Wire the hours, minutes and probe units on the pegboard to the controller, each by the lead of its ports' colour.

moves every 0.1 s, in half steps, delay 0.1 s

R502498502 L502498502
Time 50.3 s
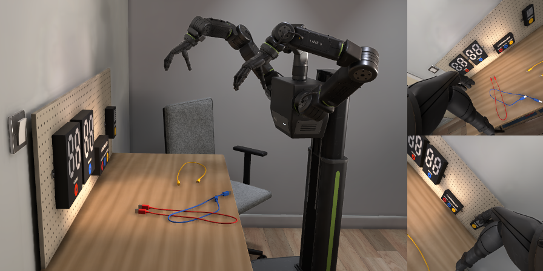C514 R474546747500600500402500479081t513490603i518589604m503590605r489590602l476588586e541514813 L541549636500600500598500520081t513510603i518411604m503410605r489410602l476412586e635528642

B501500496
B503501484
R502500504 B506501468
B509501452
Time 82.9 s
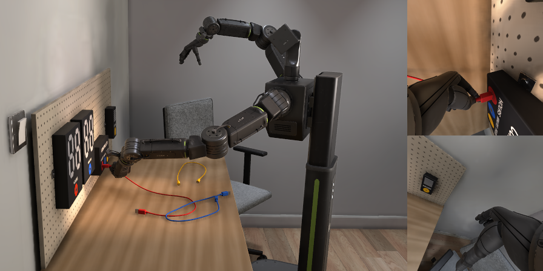C514 R484546814500600500407500537081t513490603i518589604m503590605r489590602l476588586e575515830 L413637683440506580495400503000t506453600i514459604m505461555r491465547l482465543e512602651

hold
hold
hold
hold
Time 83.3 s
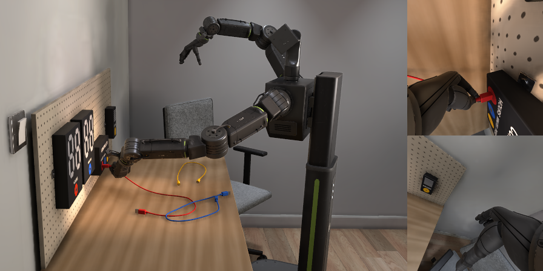C514 R484546814500600500407500537081t513490603i518589604m503590605r489590602l476588586e575515830 L413637683440506580495400503000t506453599i514459604m505461555r491464547l482465543e512602652

hold
L493494488t511479486i507528480m500501500
L505494488t508496497i503512492m500502502r500502502l501502502
L509494489t505517504i499492500m500503506r500502507l501502505
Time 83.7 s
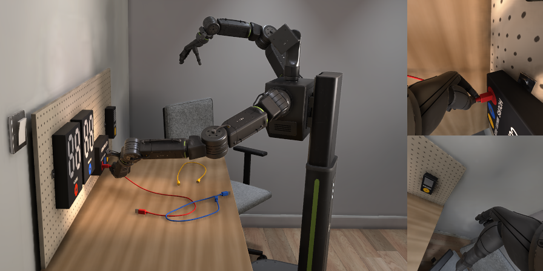C514 R484546814500600500407500537081t513490603i518589604m503590605r489590602l476588586e575515830 L413637683440506580495400503000t507453599i514459604m505461555r491464547l482465543e512602651

L509492489t504525505i498484502m500502505r500501505l501502506
L509492487t506528505i498482502r500500503
L509490489t508528504i498487502m500500502r500500502l500500503
L511488487t511526503i500496500m500500502r500500503
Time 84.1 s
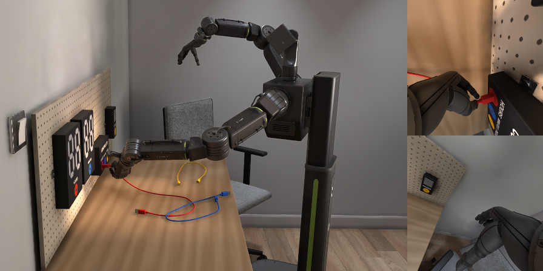C514 R482547813501600500407501537081t513490603i518589604m503590605r489590602l476588586e575514830 L413637682439505579495400503000t506462601i513450604m505463560r492466553l482467548e515602648

L513484481t512526503l500500501
L518482471t513526503r500500503e511484481
L524478461t513526502
L543468453t512527502
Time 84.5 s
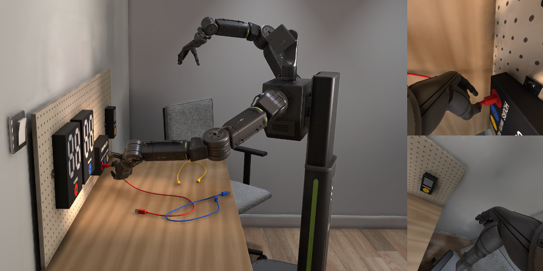C514 R482547814501600500407501537081t513490603i518589604m503590605r489590602l476588586e576514830 L415638682440506580495400503006t510471602i513443605m505463562r492466556l482467550e516601646

L568456442498502502500t511527501
L590440431490510503500t509527500r500500499
L508492496502500502500t504529499i499499500 B500500500
Lt498530499
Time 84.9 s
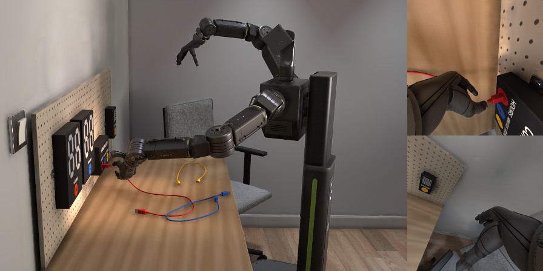C514 R480548815501600500407501538081t513490603i518589604m503590605r489590602l476588586e577514830 L420637680443509581493400506009t523474604i513443605m505463562r492466557l482467550e522596639

Lt493530499 B499500501
L487494489507488508500t490529499 B499500499
Lt486527499
L524486499498502502500t485526499 B500500501
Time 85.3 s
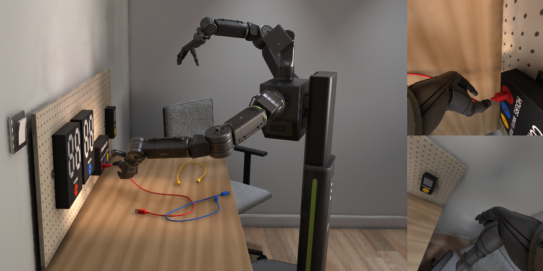C514 R481547814501600500407501537081t513490603i518589604m503590605r489590602l476588586e578514830 L420638682445511583490401507012t527477604i512442605m505463562r492466556l482467550e520598641

Lt489525498
Lt487523499
Lt481521499
Lt479519499 B497499504
